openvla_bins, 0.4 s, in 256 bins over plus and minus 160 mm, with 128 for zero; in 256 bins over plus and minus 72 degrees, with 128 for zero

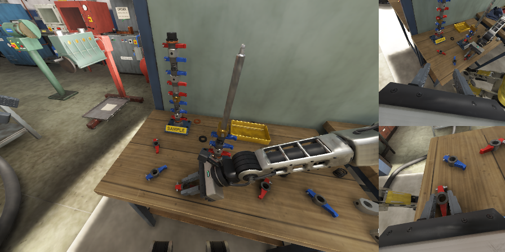R -12 201 419, -76 47 44, 2 -67 74, 28. L -372 -35 254, 63 19 75, 57 55 -61, 56. Base. Head 0 42. Camera 447, 0 -75 -66

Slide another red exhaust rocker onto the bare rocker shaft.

131 89 95 128 129 129 42 128 128 128 128 128 128 130 128 128 128 128 128
